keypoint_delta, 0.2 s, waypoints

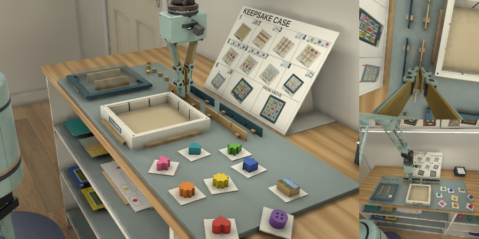R 10 501 1290, 1 100 0, -88 1 -48, 2. Base. Camera 546, 0 43 91, 100 0 0

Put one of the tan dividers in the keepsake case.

R500485500496501498504501502 B500500500
